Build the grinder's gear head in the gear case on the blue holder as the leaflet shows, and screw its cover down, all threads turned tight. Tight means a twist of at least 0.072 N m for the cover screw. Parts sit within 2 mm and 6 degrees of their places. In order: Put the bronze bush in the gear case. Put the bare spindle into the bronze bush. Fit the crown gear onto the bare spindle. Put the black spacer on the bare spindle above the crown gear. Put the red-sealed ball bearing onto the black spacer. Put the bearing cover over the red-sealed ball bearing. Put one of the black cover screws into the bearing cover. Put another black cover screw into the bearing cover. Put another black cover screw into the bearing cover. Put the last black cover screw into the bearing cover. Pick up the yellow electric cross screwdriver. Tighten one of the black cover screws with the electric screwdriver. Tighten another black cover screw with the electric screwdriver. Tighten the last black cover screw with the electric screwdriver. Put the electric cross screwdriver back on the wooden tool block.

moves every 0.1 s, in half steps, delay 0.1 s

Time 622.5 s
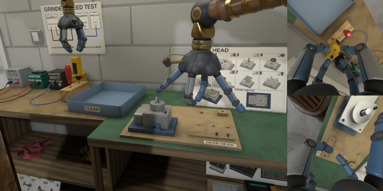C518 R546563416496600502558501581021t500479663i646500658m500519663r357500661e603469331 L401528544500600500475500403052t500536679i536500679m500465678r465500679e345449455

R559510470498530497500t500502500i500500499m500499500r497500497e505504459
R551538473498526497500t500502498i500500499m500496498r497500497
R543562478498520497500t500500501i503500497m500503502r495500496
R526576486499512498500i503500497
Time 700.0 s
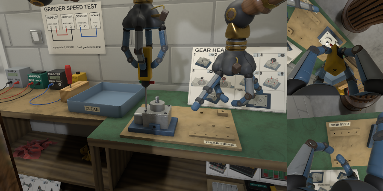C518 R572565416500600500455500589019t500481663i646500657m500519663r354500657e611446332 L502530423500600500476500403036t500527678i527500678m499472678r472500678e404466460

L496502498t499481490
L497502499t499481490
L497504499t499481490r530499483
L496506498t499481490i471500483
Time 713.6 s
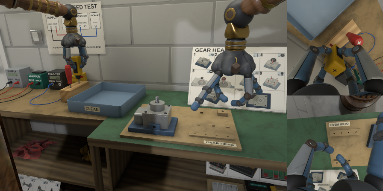C518 R572565417500600500455500589019t500481663i646500657m500519663r354500657e611446332 L401552543500600500476500403036t500527678i527499678m499472678r472501679e351458454

Lt499482490
Lt499482490m501528484
Lt499486493i477500488m500522489r523500488
Lt500495498i492500497m500508497r508500497
L500496496t500501500i501500500m500499500r499500500
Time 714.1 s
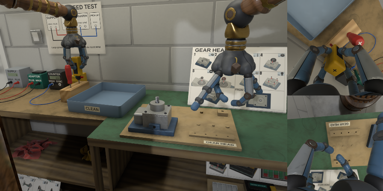C518 R572565417500600500455500589019t500481663i646500657m500519663r354500657e611446332 L402553543500600500476500403037t500527678i527500679m499471678r472501679e351458454

Lt500501500m500499500r499500500
Lt500501499i501500499m500499499r499500499
Lt500502499i502500499m500498499r498500499
Lt500503499i503500499m500497499r497500499
Lt500503500i503500500m500497500r497500500
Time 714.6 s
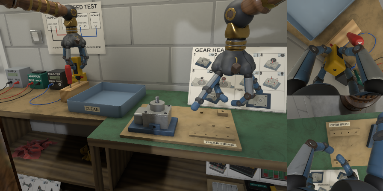C518 R572565416500600500455500589019t500481663i646500657m500519663r354500657e611446332 L402553543500600500476500403041t500530678i530500678m499469678r469501679e350458454

L499496498m500499500
L499486498t500502501i502500501m501499501
L501470497
L501452497
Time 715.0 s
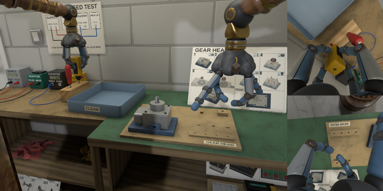C518 R572565417500600500455500589019t500481663i646500657m500519663r354500657e611446332 L401552543500600500476500403047t500533678i533500678m499467678r467501679e350458454

L500438496r499499500
L500432496i501500500e496466509
L499434498e499464510
L501448497
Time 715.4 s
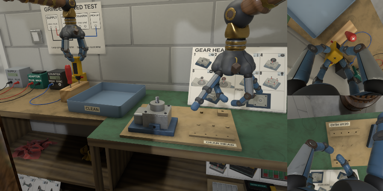C518 R572565416500600500455500589019t500481663i646500657m500519663r354500657e611446332 L401539543500600501476500403048t500534679i533500679m500466679r466500679e347452454

L501464497
L501482497
hold
L499498498
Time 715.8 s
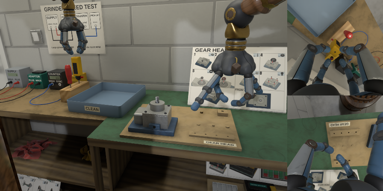C518 R572565416500600500455500589019t500481663i646500657m500519663r354500657e611446332 L402531543500600500476500403048t500534679i534500679m500466679r466500679e345448455

hold
hold
hold
hold
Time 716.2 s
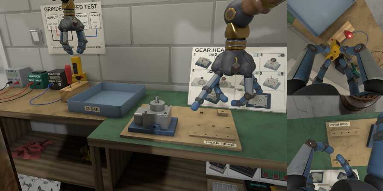C518 R572565417500600500455500589019t500481663i646500657m500519663r354500657e611446332 L402531543500600500476500403048t500534679i534500679m500466679r466500679e345448455

hold
hold
hold
hold
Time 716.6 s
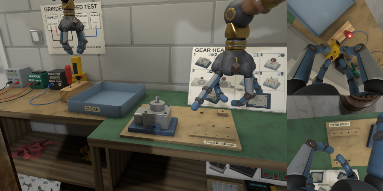C518 R572565417500600500455500589019t500481663i646500657m500519663r354500657e611446332 L402531543500600500476500403048t500534679i534500679m500466679r466500679e346448455

done
